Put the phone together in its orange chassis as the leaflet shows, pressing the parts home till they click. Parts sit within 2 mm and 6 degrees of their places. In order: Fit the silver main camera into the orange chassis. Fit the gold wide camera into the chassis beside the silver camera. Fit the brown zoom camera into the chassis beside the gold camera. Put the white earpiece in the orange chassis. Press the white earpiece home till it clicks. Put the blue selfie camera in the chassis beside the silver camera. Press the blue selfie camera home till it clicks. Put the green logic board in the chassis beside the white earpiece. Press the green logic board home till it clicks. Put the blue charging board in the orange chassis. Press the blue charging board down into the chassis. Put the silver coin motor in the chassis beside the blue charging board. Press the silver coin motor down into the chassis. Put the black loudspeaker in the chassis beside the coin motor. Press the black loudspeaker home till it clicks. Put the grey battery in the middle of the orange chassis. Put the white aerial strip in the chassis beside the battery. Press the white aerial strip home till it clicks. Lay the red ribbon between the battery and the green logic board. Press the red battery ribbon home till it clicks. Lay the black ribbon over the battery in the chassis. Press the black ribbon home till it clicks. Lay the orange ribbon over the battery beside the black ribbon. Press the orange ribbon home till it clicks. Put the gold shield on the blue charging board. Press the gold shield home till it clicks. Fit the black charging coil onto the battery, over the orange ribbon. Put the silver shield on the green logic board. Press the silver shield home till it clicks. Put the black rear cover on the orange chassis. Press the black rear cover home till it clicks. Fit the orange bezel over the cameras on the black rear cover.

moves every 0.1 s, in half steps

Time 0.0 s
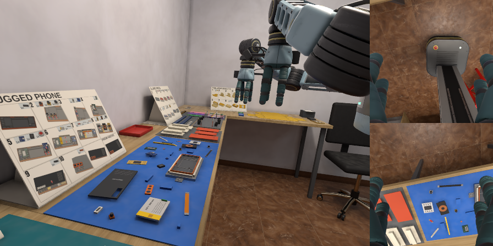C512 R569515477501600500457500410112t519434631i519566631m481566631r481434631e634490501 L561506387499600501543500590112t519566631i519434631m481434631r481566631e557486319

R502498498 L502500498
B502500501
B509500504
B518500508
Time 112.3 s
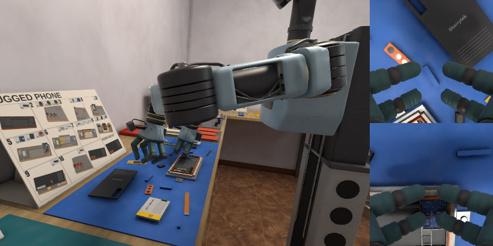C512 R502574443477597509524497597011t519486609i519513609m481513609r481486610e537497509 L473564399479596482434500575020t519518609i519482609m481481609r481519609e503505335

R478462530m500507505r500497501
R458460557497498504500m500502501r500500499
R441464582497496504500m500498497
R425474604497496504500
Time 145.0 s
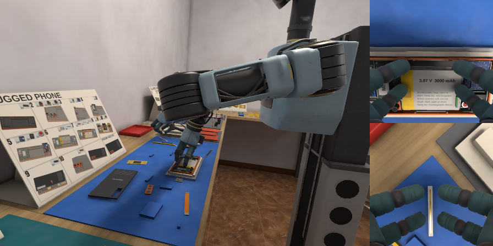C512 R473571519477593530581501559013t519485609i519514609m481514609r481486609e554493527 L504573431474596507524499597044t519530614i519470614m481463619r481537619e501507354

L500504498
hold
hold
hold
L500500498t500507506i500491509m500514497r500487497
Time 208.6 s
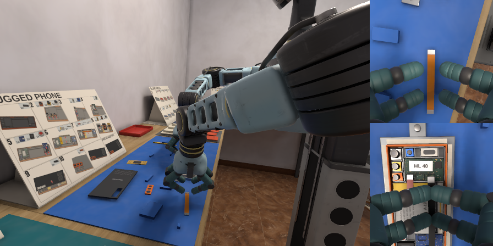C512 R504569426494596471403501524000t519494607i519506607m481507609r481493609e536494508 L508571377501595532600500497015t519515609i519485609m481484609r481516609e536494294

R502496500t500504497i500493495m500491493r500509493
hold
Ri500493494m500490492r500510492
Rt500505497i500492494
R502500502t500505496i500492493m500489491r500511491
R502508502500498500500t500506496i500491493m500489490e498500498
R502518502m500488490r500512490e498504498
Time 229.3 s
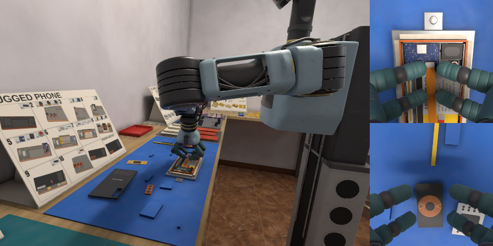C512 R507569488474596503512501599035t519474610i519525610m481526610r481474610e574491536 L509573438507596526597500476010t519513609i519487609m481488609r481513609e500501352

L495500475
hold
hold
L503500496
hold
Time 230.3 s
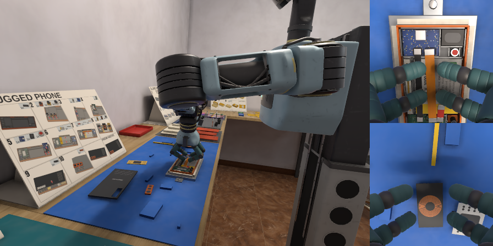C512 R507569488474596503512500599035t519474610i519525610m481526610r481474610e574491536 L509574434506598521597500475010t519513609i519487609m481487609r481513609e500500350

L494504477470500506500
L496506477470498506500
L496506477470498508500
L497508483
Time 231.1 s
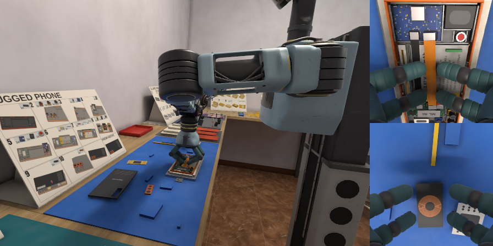C512 R507569488474596503512501599035t519474610i519525610m481526610r481474610e574491536 L508576430501600501597499476010t519513609i519487609m481487609r481513609e499497358

Li500501500m500501500r500499500
Lt500498499i500504498m500503498r500497498
L500500498t500495497i500507495m500507495r500493496
L498500500t500493495i500510493m500510493r500490493
Lt500495496i500508495m500508495r500492495
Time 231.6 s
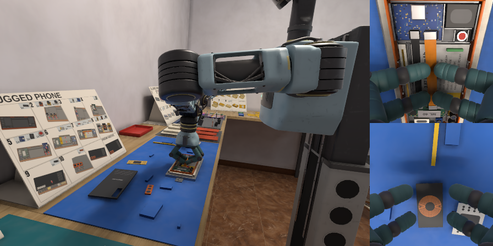C512 R507569488474596503512501599035t519474610i519525610m481526610r481474610e574491536 L508576430501600501597499476003t519510607i519491607m481491607r481509607e499497358

Lt500502502i500496503m500496503r500504503
Lt500504504i500494505m500495504r500505504
hold
hold
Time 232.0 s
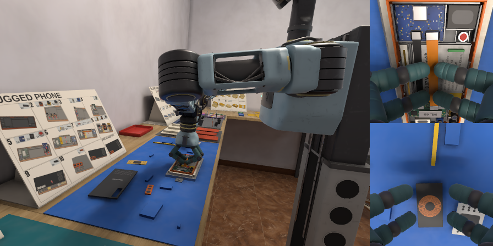C512 R507569488474596503512501599035t519474610i519525610m481526610r481474610e574491536 L507576430501600501597499476004t519510608i519490608m481490608r481510608e499497358

hold
L505498497
L507498497501500504500r500502502
L507498497504500513500
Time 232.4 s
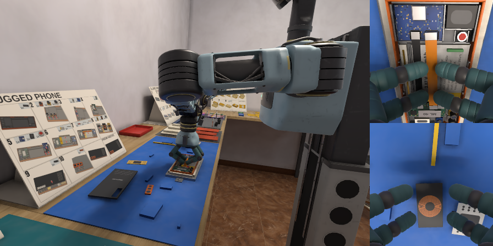C512 R507569488474596503512501599035t519474610i519525610m481526610r481474610e574491536 L508576430501600501597499476006t519511609i519489609m481489609r481510608e499497358

L504500499506500522500
L502500498506500520500
hold
L500502498503500507500r500501501
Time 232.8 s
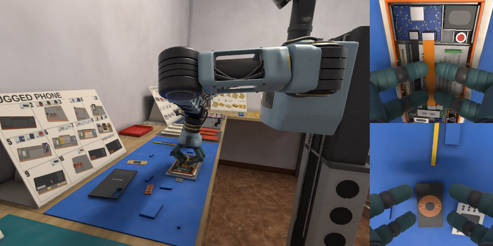C512 R507569488474596503512501599035t519474610i519525610m481526610r481474610e574491536 L508576430492600504597509476006t519511609i519489609m481489609r481511609e499496358

L498502498
L496502497
L496502499r500502501
hold
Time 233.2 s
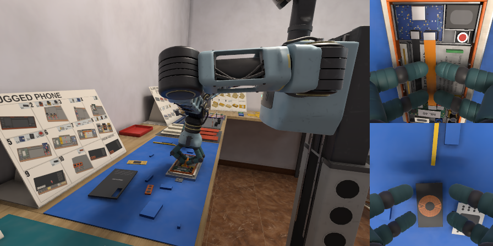C512 R507569488474596503512501599035t519474610i519525610m481526610r481474610e574491536 L507576430490599504597510476006t519511609i519489609m481489609r481511609e499496358

hold
Lr500502502
Lr500501502
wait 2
L500500498
L502498498t500499500
L502494498
L502490498502498498500
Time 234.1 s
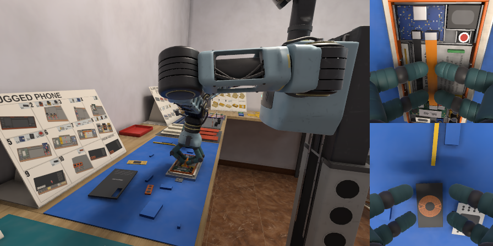C512 R507569488474596503512501599035t519474610i519525610m481526610r481474610e574491536 L507576430490599504597510476006t519511609i519489609m481489609r481511609e499496358

L503488505509498494500t500501500r500501502
L506486513521498488500t500501500r500500501
L507488518528498481500r500499499
L506490520532498480500
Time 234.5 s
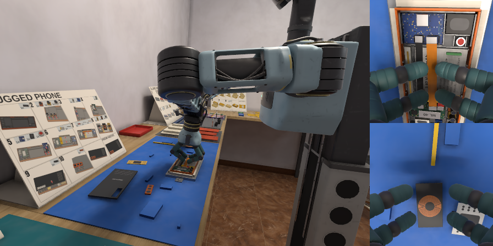C512 R507569488474596503512501599035t519474610i519525610m481526610r481474610e574491536 L508574432495599512597507478006t519511609i519489609m481489609r481512611e499496354

L506494520532498480500
L506496520530498481500
L506498513523498486500
L503498507
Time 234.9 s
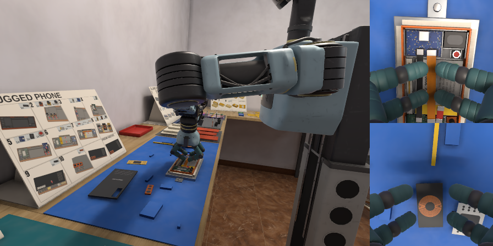C512 R507569488474596503512501599035t519474610i519525610m481526610r481474610e574491536 L509573435505596527598501480006t519511609i519489609m481489609r481511609e500500348

hold
hold
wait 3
L502500498
L504500499
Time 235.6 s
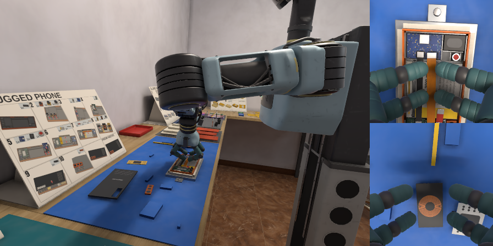C512 R507569488474596503512500599035t519474610i519525610m481526610r481474610e574491536 L509573436506595530598500480006t519511609i519489609m481489609r481511609e500500347

hold
hold
hold
L500498498t500495500i500505500m500505501r500495500
hold
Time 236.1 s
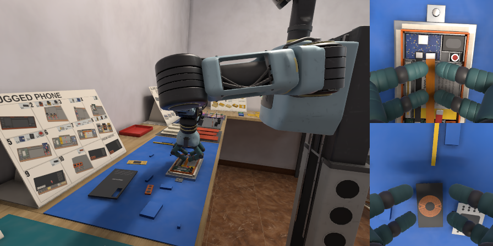C512 R507569488474596503512500599035t519474610i519525610m481526610r481474610e574491536 L509573436506595530598500480005t519511609i519490609m481490609r481510609e500500347

L498500498t500495500i500505500m500505500r500495500
L500504498t500499499i500502499m500502499r500498499
L500510498t500495496i500508494m500508494r500491494
L500516498t500490492i500515487m500515487r500485487
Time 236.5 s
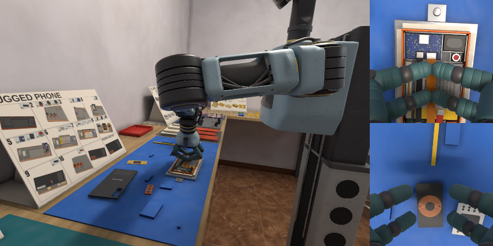C512 R507569488474596503512500599035t519474610i519525610m481526610r481474610e574491536 L509574436506595530598500480000t519507609i519494609m481494609r481506609e500501347

L500514498t500487489i500518482m500519482r500481482
Li500517484r500483483
Lm500517484r500483484
hold
Lr500484485
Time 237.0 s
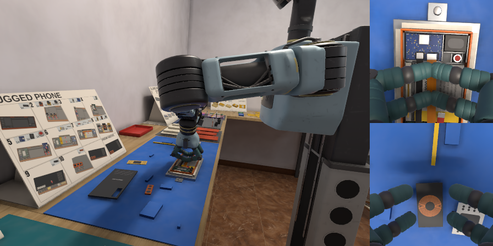C512 R507569488474596503512501599035t519474610i519525610m481526610r481474610e574491536 L509575436506595530598500480000t519505607i519495608m481495607r481505607e500501347

Lm500517485
hold
hold
L501504496
L500504498
L498504498
hold
L496504497
L498506498
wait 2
L500500498
L499492496498500500500
L498492491489500502500
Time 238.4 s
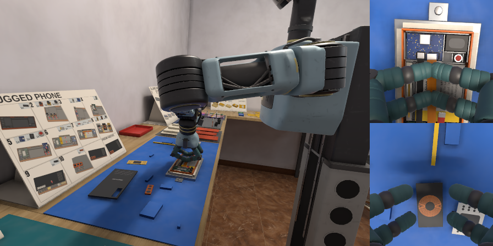C512 R507569488474596503512501599035t519474610i519525610m481526610r481474610e574491536 L508574436506595529598500480000t519505607i519495608m481495607r481505607e500501347

L499492485479500504500
L500496480470500506500
L500500478466500508500
L500504478466500508500
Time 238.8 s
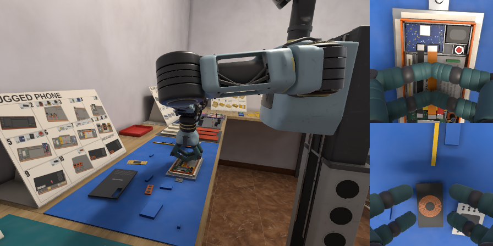C512 R507569488474596503512500599035t519474610i519525610m481526610r481474610e574491536 L508574433504599517598499480000t519505607i519495608m481495608r481505607e499498352

L498506479468500506500
L499508484477500504500
L500508490
L501508494
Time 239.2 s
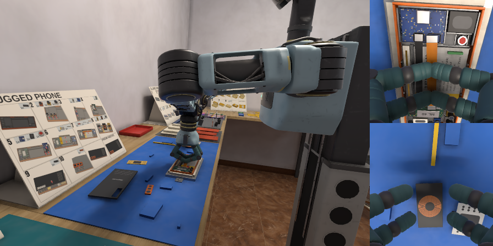C512 R507569488474596503512500599035t519474610i519525610m481526610r481474610e574491536 L507575431502600503598499480000t519505607i519495608m481495608r481505607e499497357

L503508496498500502500
L502506498500502502500
L500504498500506502500
L500502498500508500500
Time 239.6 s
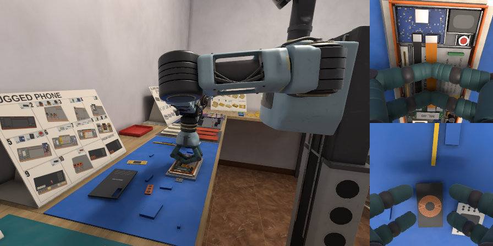C512 R507569488474596503512500599035t519474610i519525610m481526610r481474610e574491536 L508576431501600502598499480000t519505607i519495608m481496607r481505607e499498358

L500502498500508500500r500483484
L500502498500506500500
hold
L501506496
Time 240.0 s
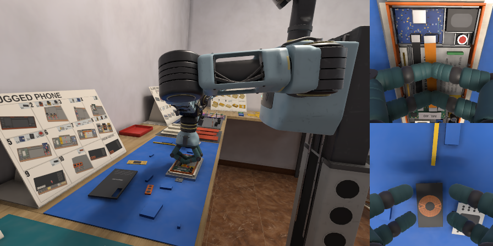C512 R507569488474596503512501599035t519474610i519525610m481526610r481474610e574491536 L508576431501600502597499476000t519505607i519495608m481496607r481505607e499497358

L501508496
hold
hold
L501498496
L501490496502500498500t500490491m500516485r500484485
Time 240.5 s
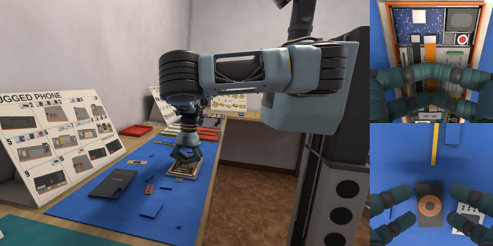C512 R507569488474596503512501599035t519474610i519525610m481526610r481474610e574491536 L508576431501600501597500476000t519505607i519495607m481496607r481505607e499498358

L502484498511500496500t500494494i500511490m500511490r500488490
L504482501523500494500t500502499i500501497m500501497r500499497
L504484501532500492500t500507501i500493501m500493501r500507501
L504488501534500490500t500507502i500492502m500492502r500508502
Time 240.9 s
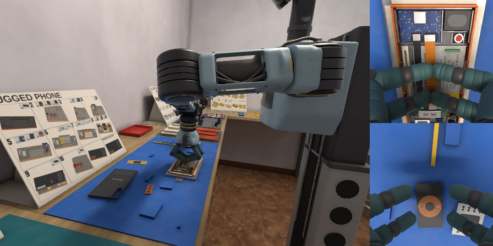C512 R507569488474596503512501599035t519474610i519525610m481526610r481474610e574491536 L508574431503599510597499476000t519508607i519494607m481493607r481507607e499497353

L504492501534500490500
L504496501532500492500m500496501r500504501
L502502500523500494500
L502508500
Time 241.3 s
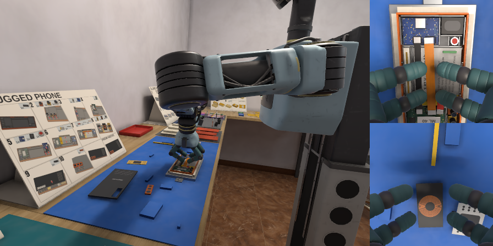C512 R507569488474596503512501599035t519474610i519525610m481526610r481474610e574491536 L508573431507596527597499476009t519513609i519488609m481487609r481513609e500500344

hold
hold
hold
Li500501500m500501500r500499500
Lt500498499i500503498m500503498r500497498
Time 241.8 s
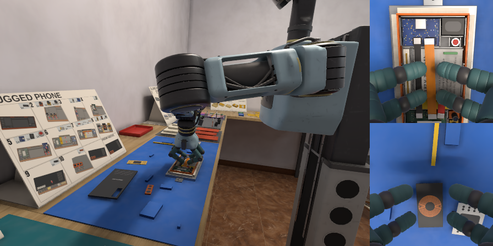C512 R507569488474596503512500599035t519474610i519525610m481526610r481474610e574491536 L508574432508595529597499475009t519513609i519488609m481487609r481513609e501501343

L500500498t500496497i500507496m500507496r500493496
Lt500494496i500509494m500509494r500491494
Lt500500501i500499501m500499501r500500501
hold
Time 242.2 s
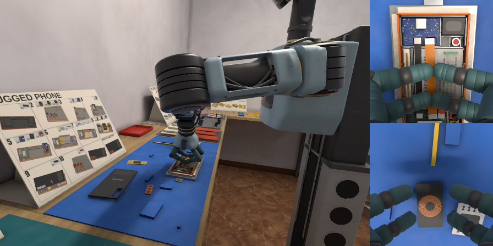C512 R507569488474596503512500599035t519474610i519525610m481526610r481474610e574491536 L508574432508595529597499475000t519509607i519493606m481492606r481508606e501501343

Lt500504503i500493504m500494504r500506504
Lt500503501m500496502r500504502
Lr500504502
L502496502i500499500r500504502
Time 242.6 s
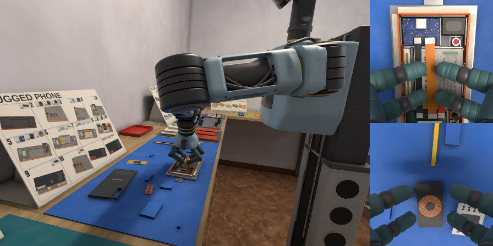C512 R507569488474596503512500599035t519474610i519525610m481526610r481474610e574491536 L508574432508595529597499475009t519513609i519487609m481488609r481512609e501501343

L502492509r500502501
L507490518
L510492524r500499500
L508496522
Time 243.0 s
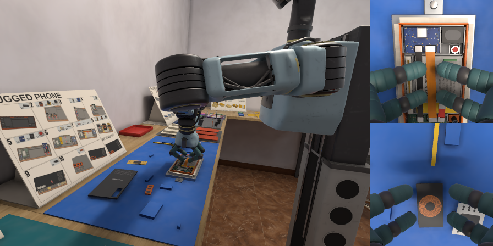C512 R507569488474596503512500599035t519474610i519525610m481526610r481474610e574491536 L509573435508595529597499475009t519513609i519487609m481487609r481513609e500501345

hold
hold
hold
hold
L499500485
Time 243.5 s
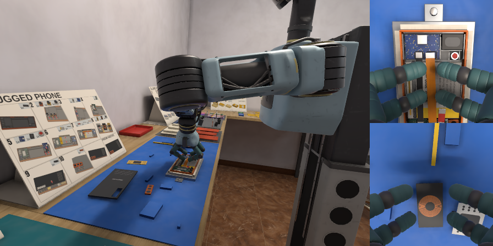C512 R507569488474596503512500599035t519474610i519525610m481526610r481474610e574491536 L509573436508595529597499475009t519513609i519487609m481487609r481512609e500501347

L497500473
L495504471
L496508477
Lt500498499i500503498m500503498r500497498
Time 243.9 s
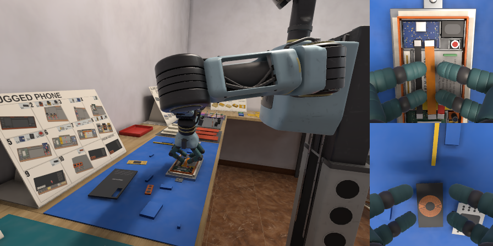C512 R507569488474596503512500599035t519474610i519525610m481526610r481474610e574491536 L508574432508595529597499475009t519513609i519487609m481487609r481512609e501501343

L497504493t500499500i500501500m500501500r500499500
Lt500498499i500504498m500504498r500496498
L498500498t500496497i500506496m500506496r500493496
L498500498t500500501i500500501m500500501r500500501
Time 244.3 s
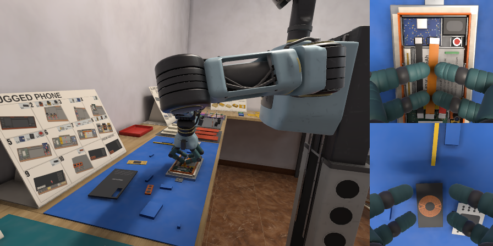C512 R507569488474596503512500599035t519474610i519525610m481526610r481474610e574491536 L508574432508595529597499475002t519510607i519492606m481492606r481508607e501501343

Lt500501501
hold
Lr500504502
hold
Lr500504502
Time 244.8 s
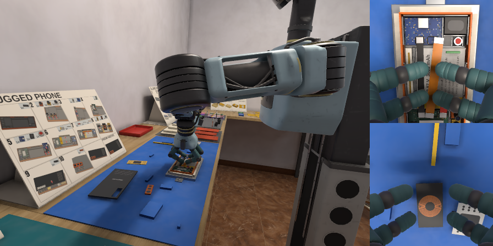C512 R507569488474596503512500599035t519474610i519525610m481526610r481474610e574491536 L507574432508595529597499475006t519511609i519489609m481489609r481509608e501501343

hold
Lr500504503
hold
Lt500501500i500498500m500497500r500502500
L502500500
L502498500t500501500m500497501
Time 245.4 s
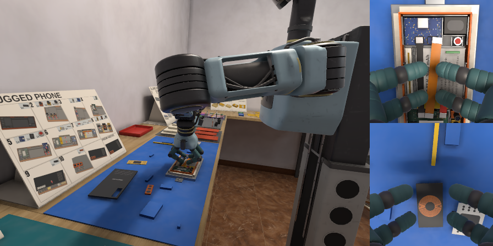C512 R507569488474596503512500599035t519474610i519525610m481526610r481474610e574491536 L507574432508595529597499475008t519512609i519488609m481488608r481513609e501501343

L502494500
L503490505m500498501e497488506
L512490525r500499500
L521492549m500501500
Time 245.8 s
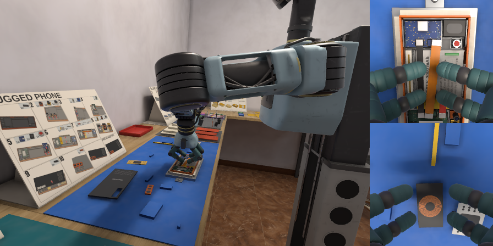C512 R507569488474596503512500599035t519474610i519525610m481526610r481474610e574491536 L508574433508595529597499475009t519513609i519487609m481486609r481514609e500500344

L528496568m500501500
L529500573
L524502558
L517504538
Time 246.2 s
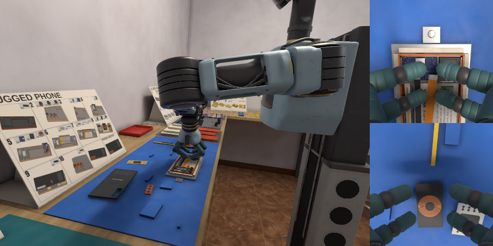C512 R507569488474596503512500599035t519474610i519525610m481526610r481474610e574491536 L512573443508595529597499475009t519513609i519487609m481487609r481513609e500501355

L509506518
L505508505i500501500
L502506500t500498499i500503498m500503498r500497498
L500504500t500499500i500501500m500501500r500499500
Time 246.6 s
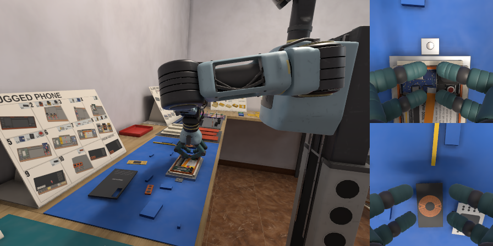C512 R507569488474596503512500599035t519474610i519525610m481526610r481474610e574491536 L512575446508595529597499475008t519512609i519488609m481488609r481512609e500502357

L498500500t500498499i500503498m500504498r500496498
L496500499t500500501i500500501m500500501r500500501
hold
Lm500499501
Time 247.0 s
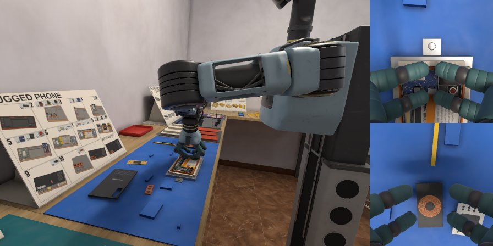C512 R507569488474596503512501599035t519474610i519525610m481526610r481474610e574491536 L512575446508595529597499475006t519511609i519489609m481489609r481510608e500502358

L498498498
hold
L498500500
hold
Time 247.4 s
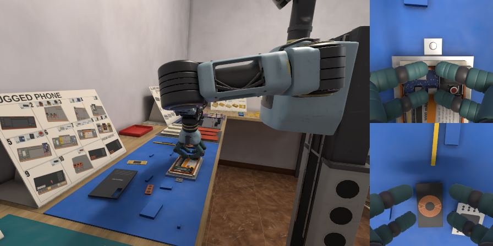C512 R507569488474596503512501599035t519474610i519525610m481526610r481474610e574491536 L511575446508595529597499476006t519512609i519489609m481489609r481511609e500502357

L500500498
Lr500501501
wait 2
Lm500499501
L500500498
hold
L498500500
hold
Lt500501500i500498500m500497502r500502501
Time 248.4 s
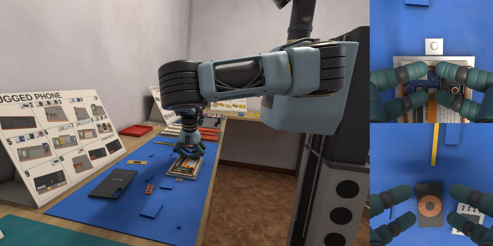C512 R507569488474596503512501599035t519474610i519525610m481526610r481474610e574491536 L511575446508595529597499476006t519512609i519489609m481490608r481511609e500502358

L502498498m500496502r500502500
hold
L503492496m500495502r500500499
L501490494
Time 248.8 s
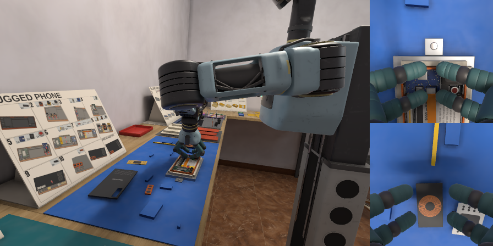C512 R507569488474596503512501599035t519474610i519525610m481526610r481474610e574491536 L511574446508595529597499476009t519512610i519487609m481488609r481513609e500502358

L496488477
L492490458m500500499
L489494443m500502499
L487498439
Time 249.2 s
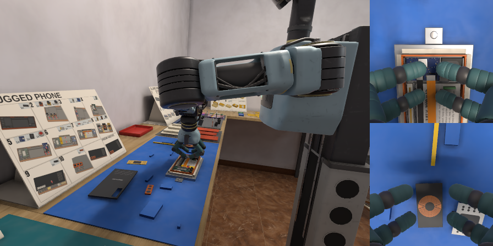C512 R507569488474596503512501599035t519474610i519525610m481526610r481474610e574491536 L510573443508595529597500476009t519512610i519487609m481485610r481513609e500501352

L491500453
hold
hold
hold
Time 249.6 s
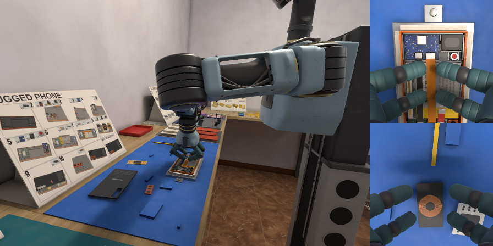C512 R507569488474596503512501599035t519474610i519525610m481526610r481474610e574491536 L509573436508595530597499475009t519512610i519487609m481487609r481513609e500500347

hold
hold
Lt500495500i500505500m500505500r500495500
L501500496
Lt500495500i500505500m500505500r500495500
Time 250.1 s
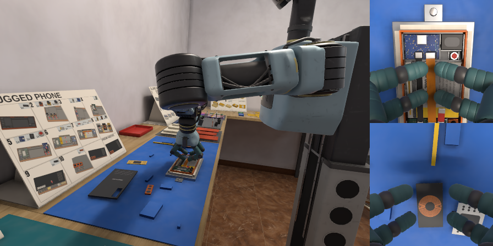C512 R507569488474596503512500599035t519474610i519525610m481526610r481474610e574491536 L509573436508595529597499475003t519509610i519490609m481490609r481510609e500500347

Lt500495500i500505500m500505500r500495500
L502500498t500498499i500502499m500502499r500498499
Lt500494495i500508494m500508494r500492494
L502502498t500490491i500515487m500515487r500486488
